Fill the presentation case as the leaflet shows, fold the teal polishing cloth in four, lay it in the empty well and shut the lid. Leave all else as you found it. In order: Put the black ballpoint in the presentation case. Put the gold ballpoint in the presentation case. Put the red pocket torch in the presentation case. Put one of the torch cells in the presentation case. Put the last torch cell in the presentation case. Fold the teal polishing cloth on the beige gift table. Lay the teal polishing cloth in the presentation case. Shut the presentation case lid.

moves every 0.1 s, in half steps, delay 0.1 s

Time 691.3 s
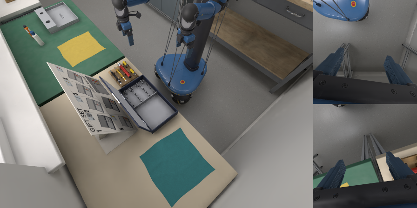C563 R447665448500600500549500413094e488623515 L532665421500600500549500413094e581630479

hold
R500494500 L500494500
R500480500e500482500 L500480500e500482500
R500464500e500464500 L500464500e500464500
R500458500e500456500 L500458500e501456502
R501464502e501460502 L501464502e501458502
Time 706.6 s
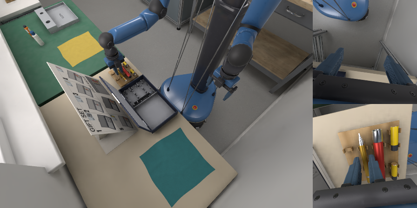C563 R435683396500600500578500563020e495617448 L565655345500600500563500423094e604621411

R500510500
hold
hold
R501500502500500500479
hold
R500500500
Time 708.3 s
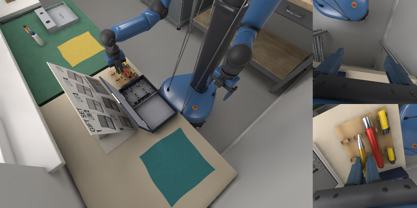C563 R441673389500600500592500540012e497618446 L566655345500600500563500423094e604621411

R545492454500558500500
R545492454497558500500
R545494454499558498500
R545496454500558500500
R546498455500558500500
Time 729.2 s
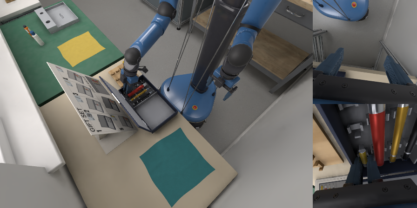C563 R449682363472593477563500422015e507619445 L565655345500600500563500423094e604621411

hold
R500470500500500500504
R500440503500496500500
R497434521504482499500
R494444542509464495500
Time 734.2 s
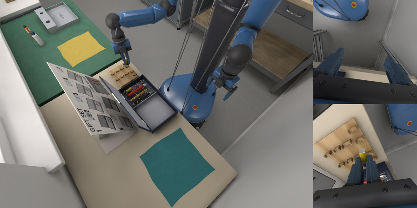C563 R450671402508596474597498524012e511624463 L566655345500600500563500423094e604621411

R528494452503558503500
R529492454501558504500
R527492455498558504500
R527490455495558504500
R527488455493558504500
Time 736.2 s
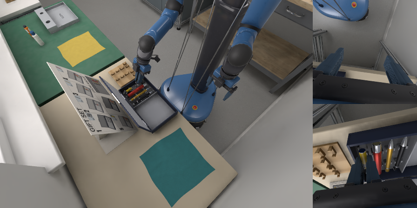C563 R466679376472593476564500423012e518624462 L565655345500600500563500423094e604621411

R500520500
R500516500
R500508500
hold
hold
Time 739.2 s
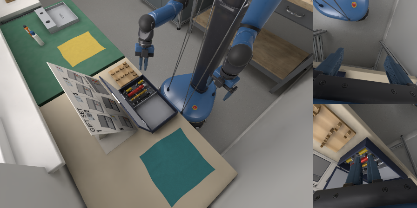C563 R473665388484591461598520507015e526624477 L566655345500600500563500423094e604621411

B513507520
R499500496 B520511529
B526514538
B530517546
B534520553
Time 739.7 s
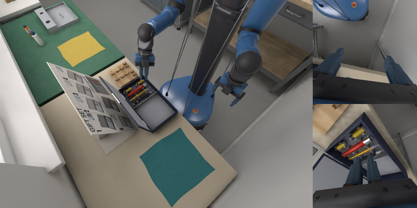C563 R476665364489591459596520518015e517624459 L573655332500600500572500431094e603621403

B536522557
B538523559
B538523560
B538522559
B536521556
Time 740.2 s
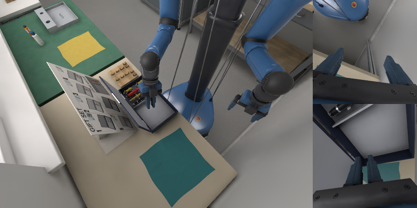C563 R489665321498591458590520539015e508624423 L591655312500600500586500449094e604621387

B533519552
B528517545
B524514537
B518510528
B512506518
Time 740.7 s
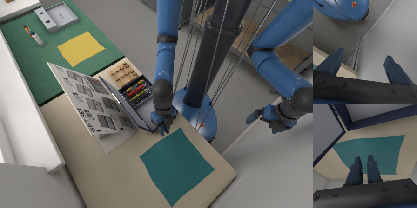C563 R504665293505591458582520553015e507624397 L606656300500600500593500463094e607621377

B505502508
hold
hold
hold
hold
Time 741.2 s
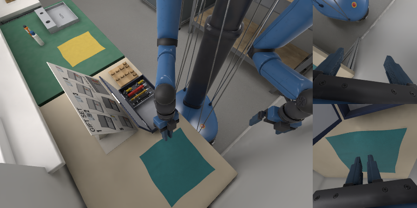C563 R505665292506591458581520554015e507624395 L607655301500600500594500465094e607621376

hold
hold
hold
hold
R502498490502488506528 L478504496498504501460
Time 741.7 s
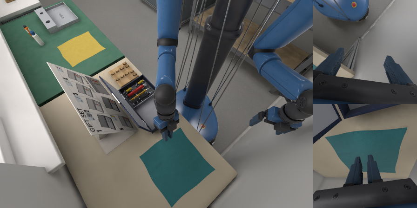C563 R505665291506591458581520554015e507624395 L607655300500600500594500465094e607621376

R506498479506476513500 L454508487496510501460
R507498468511468519500 L434514478496516501460
R509500461514460522500 L420516474497518503500
R507498457515454524500 L411516474495518504460
R506498458515452524500 L408514473494520502473
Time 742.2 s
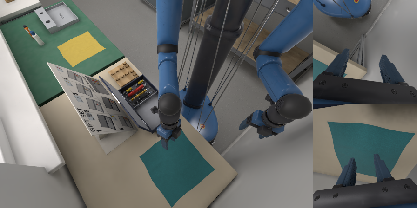C563 R507665282501595469555526580043e506624379 L589659294499600496588499452057e614622370

R504496459515450521500 L406512473497522503500
R502496459516448518500 L403512473498520501500
R496498459516448513500 L406510473500520500500
R492500460516448510500 L406510473503520500500
R486502462515448508500 L404508472503522500500
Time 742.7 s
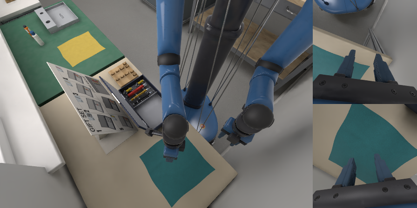C563 R507664271498598483506517598043e507620360 L563662287499600496577499436044e609625352

R483502462514446507500 L404508472502522499500
R483502462514446504500 L406510473502520499500
R483504462515446503500 L407510475503520500500
R484508466513450502500 L417512477504518499500
R487510469510458499500 L426514479503516500500
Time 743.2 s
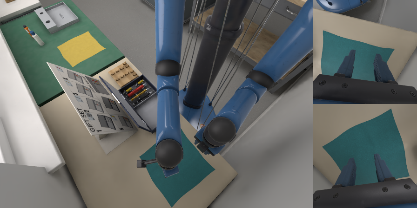C563 R502666261499600496457503590043e505613343 L538666280500600499563499422044e593623336

R490518479507470499500 L447522485501512502500
R494522487504480499500 L468526491501508502500
R496516495 L486516496
hold
R501500502498500501500
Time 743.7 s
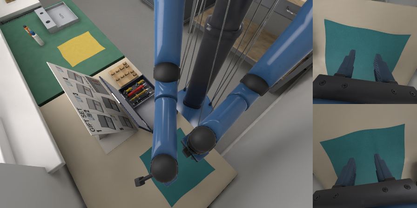C563 R500670257500600500442500582043e504609337 L529670277500600500558500418044e587621331

hold
R502502499 L500504500
R500518494 L500520497
R499536490 L502538493
R499548490 L503550492
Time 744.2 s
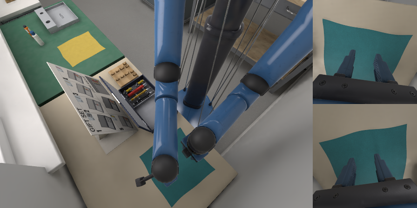C563 R501674256500600500442500582043e504608336 L529675277500600500558500419044e588621331

R499552493 L503552495
R499548496 L503546497
R500540497 L502538499
R500530500 L502530499
R500520500 L500522500
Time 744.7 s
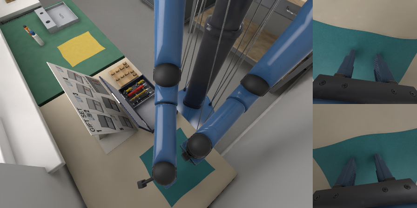C563 R501687255500600500442500582043e504605332 L530687276500600500558500419044e588621331

R501510502 L500510500
hold
hold
hold
R500504500500500500490 L501506502502502499490
R500504500500500500490 L501506502502502499490
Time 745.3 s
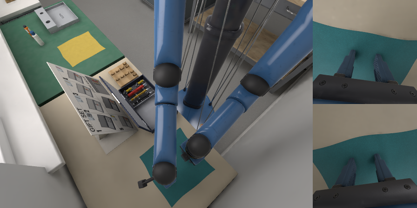C563 R501687255500600500442500582043e504605331 L530687276500600500558500418044e587620331

R500504500500500500490 L501506502500500500490
R500504500500500500490 L500506500500500500490
R498504501502500499490 L500506500500500500490
R498504501502500499490 L501506502500500500490
R500504500500500500490 L501506502502500499490
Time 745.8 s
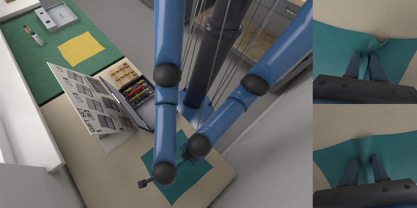C563 R501687255500600500442500582033e504605331 L530687276500600500558500418024e587621331

L501506502502500499490
R500504503500500500490 L501506502500500500492
R500504503500500500490 L501506502500500500493
R500504500500500500493 L503506500500500500495
R500504500500500500493
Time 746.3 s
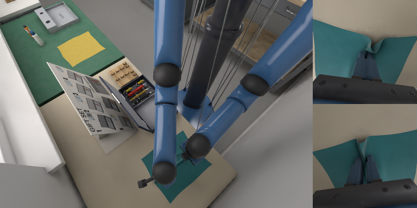C563 R501687255500600499442500582008e504605331 L530687276500600500558500418005e587621331

hold
hold
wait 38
R502488493 L503486495
R504468486503500500500 L504466486
R504448478 L506448476
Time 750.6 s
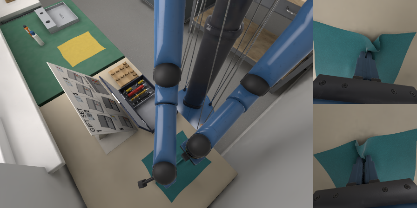C563 R501686254500600500442500582008e504604330 L530685275500600500558500418002e588621330

R505440472500504500500 L509440471500504497500
R508442467497510500500 L514442459500510497500
R507448462497514497500 L517448449499514498500
R507454459497518497500 L517454440496518498500
R507458459497520500500 L520458438497520497500
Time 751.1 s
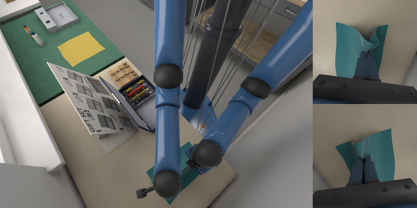C563 R503671245501600499449502586008e504598324 L534670264500600499551499414002e585618324

R507460459497520500500 L520460438497520497500
R509460458496520498500 L519460436496520498500
R510458460496520498500 L517458437496520498500
R508460467496518498500 L515460444496518498500
R502472493493516498500 L509472474493516498500
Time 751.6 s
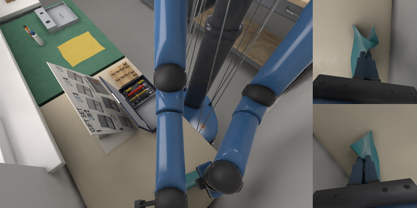C563 R505659234502600495467505594008e505589315 L539659246501600496533495406002e582613313

R492488525492512497500 L498488510490512498500
R485504553492506497500 L488502545489506496500
R482512568490502498500 L482512565489502496500
R482520574490500498500 L483518573492500497500
R481522572493500498500 L484522570493500498500
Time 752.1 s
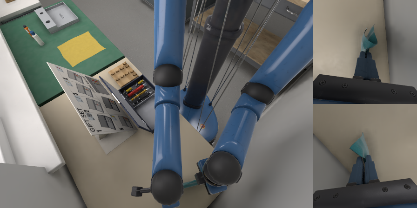C563 R502659244504599487474514596008e504607334 L537658254504599487526486404002e585618324

R481528569494500500500 L482528565493500498500
R482536565493500498500 L483534563493500498500
R484542561493500498500 L484540561494500500500
R486546557493498498500 L486546557493500498500
R486552551493500498500 L486552551493500498500
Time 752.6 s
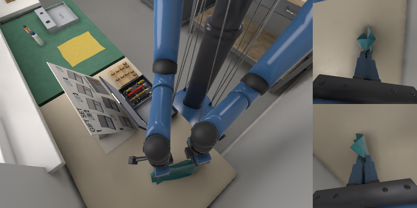C563 R497668262505598480474521594008e503618355 L532668272505598480526479406002e590622335

R487556549493500498500 L487556549493500498500
R488556542492500497500 L490556543492500499500
R490554535490500498500 L492554536490500498500
R492546528492500499500 L494546526493500498500
R496534520494500500500 L494532518494502500500
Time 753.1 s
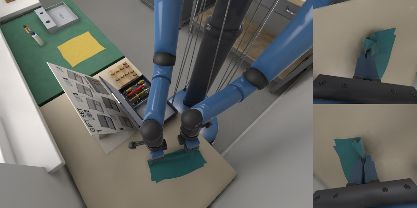C563 R494683274508596473475528592008e503623369 L529683283508596472525471408002e593623341

R498518510496500498500 L498516510
L500506503499500498500
hold
hold
R500500500500500500512 L500498500500500500518
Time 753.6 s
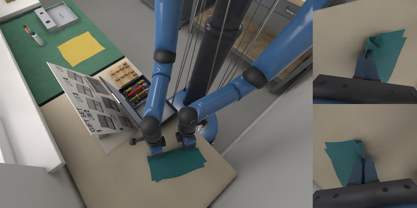C563 R494686275509595470475531592008e503623371 L528686285509595470525469408002e593623342

hold
hold
hold
hold
hold
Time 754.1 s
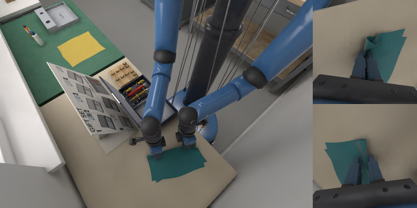C563 R494686275509595470475531592020e503623371 L528686285508595470525469408020e593623342

hold
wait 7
R495472507500500500524 L498470510500500500524
R494440508503504500500 L496442514501502502500
R503420492511518501500 L496438498510518499500
R514414477520534499500 L497448479519536497500
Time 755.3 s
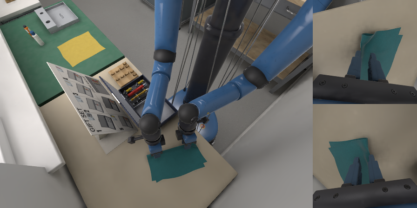C563 R493678276507596472478529593027e503623370 L528678287507596471523470407028e593623342

R519422476523546499500 L499462456521548497500
R519434486521554500500 L500478445524554498500
R518446500516558500500 L500486445524558500500
R518458511510558496500 L499486450521558503500
R519476516506556495500 L495488457518558503500
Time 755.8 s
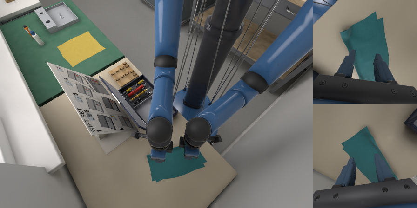C563 R498659273499599487524513596044e504620358 L528670274499600491475491404044e587621331

R519492516500558494500 L490490461517560504500
R522508513498560491500 L486494462515562505500
R526518512497560487500 L481496463512560505500
R529528509495558485500 L477496467510560505500
R531534508494558487500 L474498473510560505500
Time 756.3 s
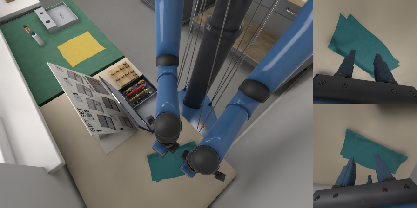C563 R504660277500599487573509568044e506621363 L524668263494600508427501432044e579614317

R529536509494556487500 L475502480508554506500
R526536506497552487500 L477506483507548508500
R521540503498538489500 L483514486505536506500
R515538503498524491500 L488522489504524505500
R507524502499512496500 L493516495501512502500
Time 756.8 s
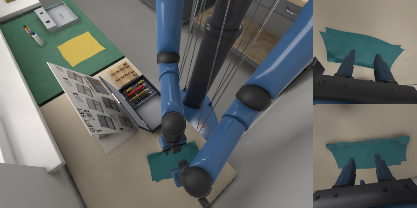C563 R511671279505598483596501529044e507623368 L518671258495598518404501470044e572607308

hold
hold
L501500502
hold
R500500500
